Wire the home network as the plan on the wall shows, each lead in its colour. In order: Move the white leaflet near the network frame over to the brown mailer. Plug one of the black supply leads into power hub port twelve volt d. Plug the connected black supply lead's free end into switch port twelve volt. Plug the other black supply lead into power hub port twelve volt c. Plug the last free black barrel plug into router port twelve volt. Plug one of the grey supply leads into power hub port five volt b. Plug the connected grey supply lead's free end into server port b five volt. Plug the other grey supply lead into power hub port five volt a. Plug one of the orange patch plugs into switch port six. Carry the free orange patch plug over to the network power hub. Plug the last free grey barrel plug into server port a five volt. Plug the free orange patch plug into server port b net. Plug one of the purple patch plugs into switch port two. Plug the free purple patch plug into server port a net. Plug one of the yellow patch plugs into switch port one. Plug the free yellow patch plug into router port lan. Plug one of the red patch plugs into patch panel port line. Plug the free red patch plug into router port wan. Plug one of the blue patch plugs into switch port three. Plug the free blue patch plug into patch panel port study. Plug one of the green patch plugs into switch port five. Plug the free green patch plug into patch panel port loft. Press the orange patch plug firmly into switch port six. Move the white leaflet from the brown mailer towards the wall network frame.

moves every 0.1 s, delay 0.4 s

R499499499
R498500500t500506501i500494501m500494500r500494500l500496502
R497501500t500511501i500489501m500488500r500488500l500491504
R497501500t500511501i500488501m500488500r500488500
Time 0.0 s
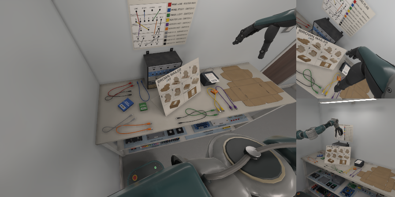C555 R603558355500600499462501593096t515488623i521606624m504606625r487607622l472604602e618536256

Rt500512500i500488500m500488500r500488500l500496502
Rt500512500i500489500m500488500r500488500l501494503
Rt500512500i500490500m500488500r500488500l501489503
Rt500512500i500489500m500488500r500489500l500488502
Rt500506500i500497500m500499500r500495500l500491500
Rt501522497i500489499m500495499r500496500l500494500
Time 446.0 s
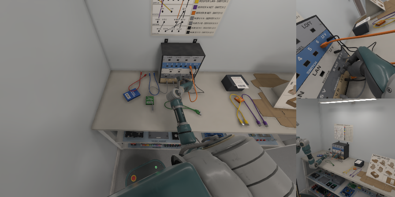C555 R565636390503531595600500497000t509560616i521530615m506548568r490542557l478541552e550634265

Rm501499501r500500501l500500501
R499498497
R499497490
R500495482
R500494477m499501500e511500482
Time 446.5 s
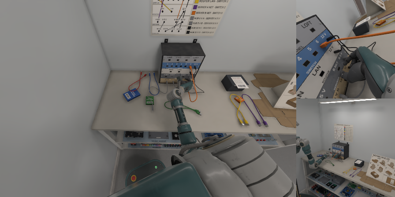C555 R565636390502531595600500498010t515529624i516564625m506543575r490540565l479539559e550634264

R499495478e513499483
R499497486m500500499
hold
R499499499
hold
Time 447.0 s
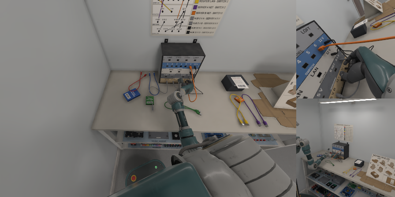C555 R565635383502531595600500498011t515528624i515565625m506543575r490540566l479539559e551634259

hold
hold
hold
hold
R493499499t500497500i499504500
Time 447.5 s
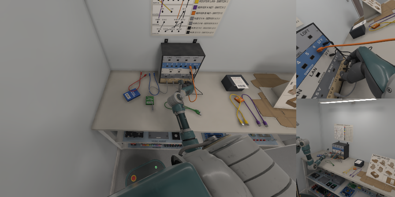C555 R565634381502531595600500498011t515528624i515565625m507543574r490540566l479539559e553634256

R485499499t500496500e500500503
R478499498i500503500e503499506
R475498498e499500506
R473498498e491501505
R472497498e493500507
R474492497498500500500e499499510
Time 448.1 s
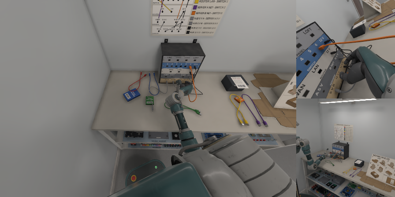C555 R561634381502531595600500498016t515525624i515568625m507543574r490540566l479539559e553634257

R478487496494500500500e498499512
R483482495488500500500e492499514
R488478494483500501500e490498519
R492474494480500501500e495495526
R494473494480500500500e495493531
